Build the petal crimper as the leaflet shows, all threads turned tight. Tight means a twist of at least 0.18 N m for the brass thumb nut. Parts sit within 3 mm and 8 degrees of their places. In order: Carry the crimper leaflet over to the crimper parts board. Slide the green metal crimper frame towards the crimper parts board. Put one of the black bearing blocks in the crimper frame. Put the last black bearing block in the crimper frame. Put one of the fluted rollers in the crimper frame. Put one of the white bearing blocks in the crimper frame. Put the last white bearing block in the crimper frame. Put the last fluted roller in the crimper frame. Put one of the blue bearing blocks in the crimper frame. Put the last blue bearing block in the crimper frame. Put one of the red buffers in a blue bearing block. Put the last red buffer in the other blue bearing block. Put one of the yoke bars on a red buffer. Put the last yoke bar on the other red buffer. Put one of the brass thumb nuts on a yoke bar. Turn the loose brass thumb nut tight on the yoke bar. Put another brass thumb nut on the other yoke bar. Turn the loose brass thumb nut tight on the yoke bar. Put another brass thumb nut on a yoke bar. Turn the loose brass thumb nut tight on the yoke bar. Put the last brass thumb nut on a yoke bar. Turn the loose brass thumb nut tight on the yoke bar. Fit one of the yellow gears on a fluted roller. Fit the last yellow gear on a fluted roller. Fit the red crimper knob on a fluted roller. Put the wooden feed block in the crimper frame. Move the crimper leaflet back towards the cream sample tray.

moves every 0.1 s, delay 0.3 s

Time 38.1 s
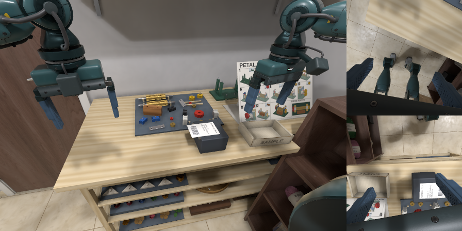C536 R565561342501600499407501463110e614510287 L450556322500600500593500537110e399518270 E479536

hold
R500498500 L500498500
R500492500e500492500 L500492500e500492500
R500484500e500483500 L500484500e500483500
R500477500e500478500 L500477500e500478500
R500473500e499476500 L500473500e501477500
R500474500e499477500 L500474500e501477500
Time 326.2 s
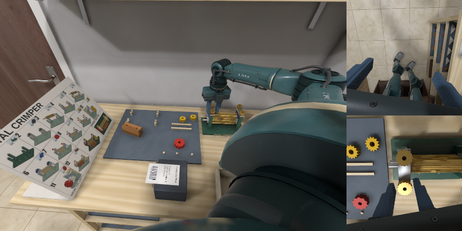C541 R546619391501600499596500527033e587550331 L383577234500600500531500595110e384535161 E458541

R500500500500441500500
R500500500500441500500
R500500500500440501500
R500499500500440501500
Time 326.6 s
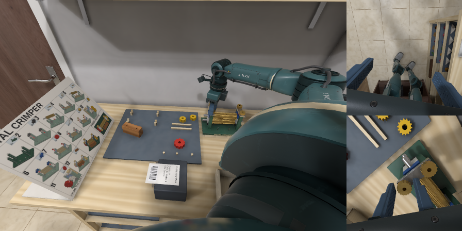C541 R546619391501600499550500587033e587550331 L383577234500600500531500595110e384535161 E458541

R500499500500441500500
R500500500500440500500
R499500500500440500500
R500500500500440500500
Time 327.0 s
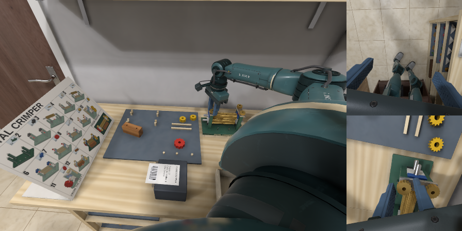C541 R546619391500600500454500589033e587550331 L383577234500600500531500595110e384535161 E458541

R500500500500444500467
R500500500500465500500
hold
R500500500500498500500
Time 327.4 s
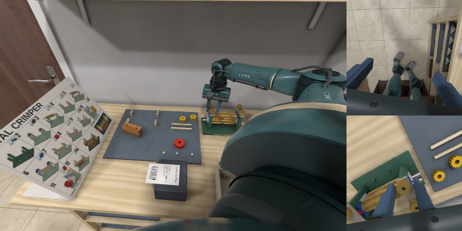C541 R546619391501600500402501520033e587550331 L383577234500600500531500595110e384535161 E458541

hold
hold
hold
hold
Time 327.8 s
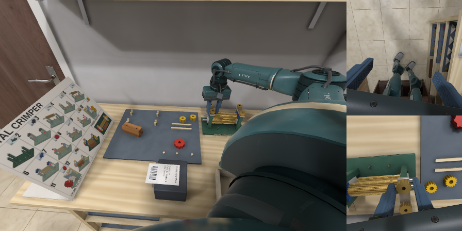C541 R546619391501600500401501490032e587550331 L383577234500600500531500595110e384535161 E458541

R499500500500504500500
R499500500500524500500
R499500500500545500500
R499500500500555500500
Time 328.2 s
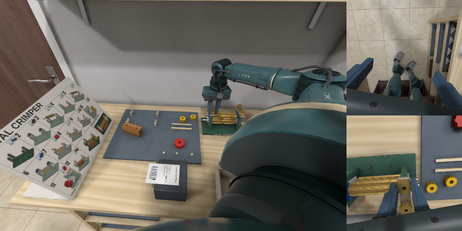C541 R546619391501600500401501490024e587550331 L383577234500600500531500595110e384535161 E458541

R499500500500557500500
R499500500500557500500
R499500500500557500500
R499500500500557500500
